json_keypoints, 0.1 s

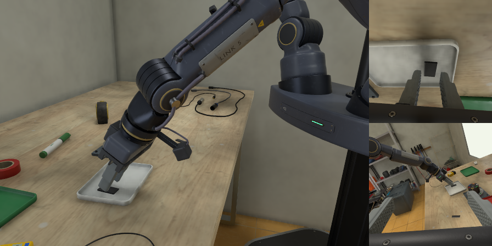R 325 -309 281, 57 82 -7, 77 -56 -30, 110. L 701 109 32, 40 -30 -87, 62 79 1, 28. Camera 712 614 319, -28 -90 -33, -95 30 1
{"right": {"points": [256.2, -407.5, 289.7, 274.5, -272.7, 300.5, 374.8, -346.0, 262.1]}, "left": {"points": [653.6, 145.0, 136.1, 716.1, 127.5, 32.3, 686.7, 89.9, 32.0]}}

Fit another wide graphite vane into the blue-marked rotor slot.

{"right": {"points": [256.3, -407.5, 289.8, 274.5, -272.6, 300.5, 374.9, -345.9, 262.3]}, "left": {"points": [653.4, 143.5, 126.1, 716.2, 126.2, 22.6, 686.8, 88.5, 22.0]}}
